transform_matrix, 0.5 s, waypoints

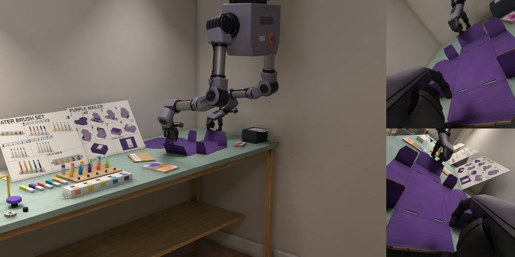R 388 -191 61, 8 17 -98, 34 92 19, 25, tips 17 19 108, 23 75 110, 5 43 74, -11 40 66, -27 38 60. L 350 212 61, 10 -15 -98, -51 84 -18, 26, tips 16 -18 108, 23 -74 109, 5 -44 74, -11 -40 66, -27 -38 60. Base. Camera -1494 2268 693, 63 -76 -19, -77 -64 0
right matrix: -0.938 0.337 0.077 0.388 0.346 0.922 0.173 -0.191 -0.013 0.188 -0.982 0.061; gripper: 0.025; thumb: 0.017 0.019 0.108; index: 0.023 0.075 0.110; middle: 0.005 0.043 0.074; ring: -0.011 0.040 0.066; little: -0.027 0.038 0.060
left matrix: -0.852 -0.514 0.099 0.350 -0.523 0.838 -0.152 0.212 -0.004 -0.182 -0.983 0.061; gripper: 0.026; thumb: 0.016 -0.018 0.108; index: 0.023 -0.074 0.109; middle: 0.005 -0.044 0.074; ring: -0.011 -0.040 0.066; little: -0.027 -0.038 0.060
base: 0.000 0.000 0.000

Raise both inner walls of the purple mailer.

right matrix: -0.908 0.411 0.082 0.393 0.419 0.891 0.173 -0.220 -0.002 0.191 -0.982 0.041; gripper: 0.021; thumb: 0.017 0.022 0.108; middle: 0.005 0.043 0.075; little: -0.027 0.037 0.059
left matrix: -0.808 -0.579 0.107 0.345 -0.589 0.793 -0.155 0.241 0.004 -0.188 -0.982 0.041; gripper: 0.022; thumb: 0.016 -0.020 0.108; index: 0.023 -0.075 0.109; middle: 0.005 -0.044 0.075; ring: -0.011 -0.039 0.066
